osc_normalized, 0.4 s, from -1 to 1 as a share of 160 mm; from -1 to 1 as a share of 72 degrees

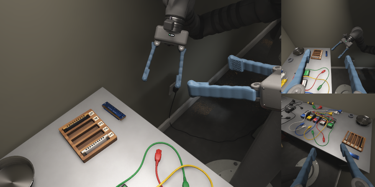R 479 -55 201, 26 67 -70, 96 -25 12, 89. L 404 144 415, 60 -67 -44, -78 -61 -13, 124. Camera 581 521 805, -4 -66 -75, -100 7 -1

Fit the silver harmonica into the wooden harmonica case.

[0.446, 0.355, -0.115, -0.047, 0.077, -0.200, 0.04, 0.000, 0.000, 0.000, 0.000, 0.000, 0.000, -1.00]
